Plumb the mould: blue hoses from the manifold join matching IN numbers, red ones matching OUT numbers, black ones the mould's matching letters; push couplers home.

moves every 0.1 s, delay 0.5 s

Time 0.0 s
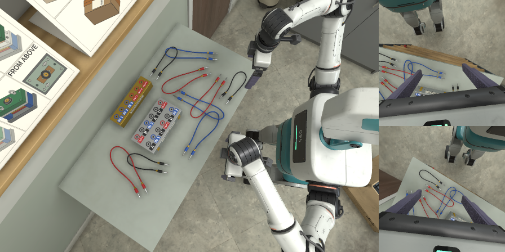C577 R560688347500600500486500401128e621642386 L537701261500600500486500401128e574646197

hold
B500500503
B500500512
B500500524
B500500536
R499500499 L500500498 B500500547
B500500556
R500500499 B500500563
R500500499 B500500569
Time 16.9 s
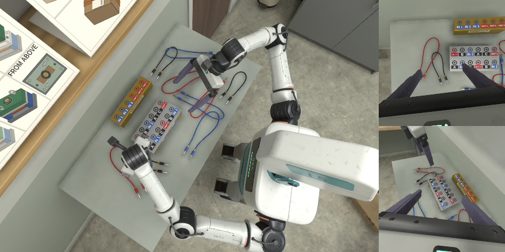C577 R493696322437571468454500589128e587684385 L445715265476597510540500592128e496690205

R500500500 L498530501
L499518500
L500508500
L500502500
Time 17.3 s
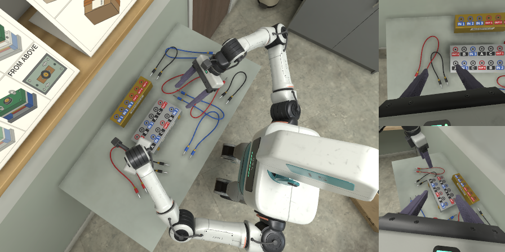C577 R492696322437571468454500589088e587684384 L444726265476597510540501592088e495694201

hold
hold
L497508501500500500473
L493518503
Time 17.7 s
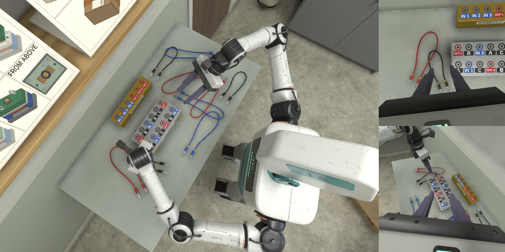C577 R492696322437571468454500589050e587684385 L443739266477597510540500592050e494701198

L488533506
L485544508
L485548507
L488544505501500501500
L493536503
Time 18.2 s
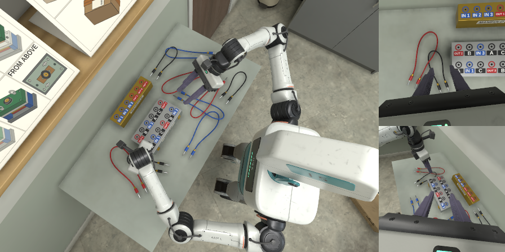C577 R493696322437571468454500589050e587684385 L443741266477597510540500592050e494702198

L497527502
L499517501
L500509500
hold
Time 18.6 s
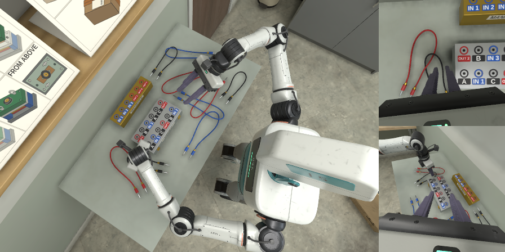C577 R492696322437571468454500589050e587684385 L438756268477597510540500592023e495709202

hold
L500504500500500500477
hold
hold
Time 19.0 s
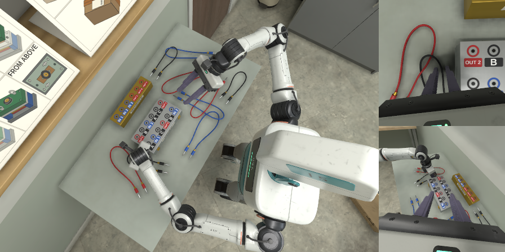C577 R492696322437571468454500589050e587684385 L435771269477597510540500592023e496715203

hold
hold
hold
L500502499
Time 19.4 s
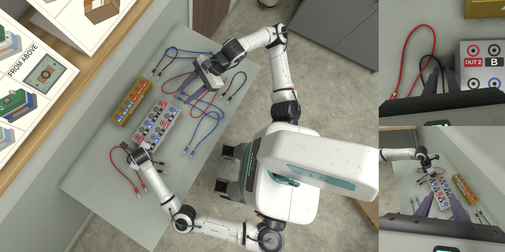C577 R493696322437571468454500589050e587684385 L435771269476596511540500592019e496715203

L500500499500500500500
L500495498500500501500
L500488497501501502500
L499481497502501503500
L500478496502502503500
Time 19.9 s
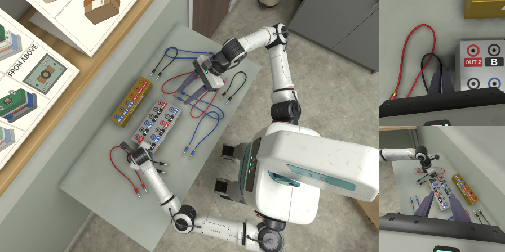C577 R493696322437571468454500589050e587684385 L435771269476596511540500592005e496715203

L500475495502502504500
L500471493503503505500
L500466491504504506500
L501462489505504507500e499495475
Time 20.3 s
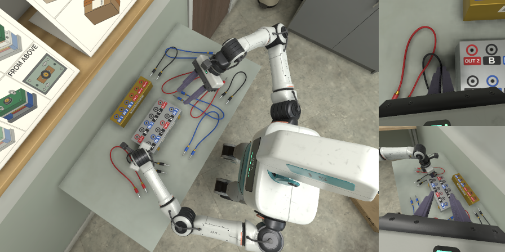C577 R492696322437571468454500589050e587684385 L435768269474596512541500591005e496714201

L501458487506505509500
L501455485507505510500
L501453483507506510500
L502453483508507511500
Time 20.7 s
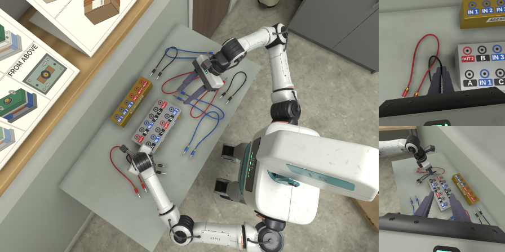C577 R492696322437571467454500589050e587684385 L435756266467593517544500590005e495712194

L502454482508507512500
L502456480508506512500
L503459481509506511500
L503462482509506510500
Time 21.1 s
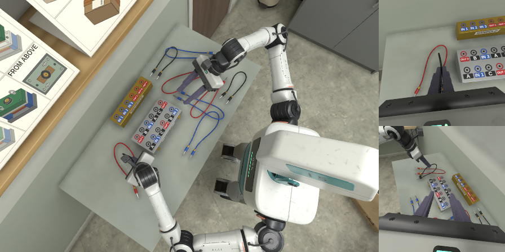C577 R492696322437571467454500589050e587684385 L435737260456585528551498586005e495709181

L502467484507506510500
L502471486506505509500
L502475488505504507500
L501479489505503506500
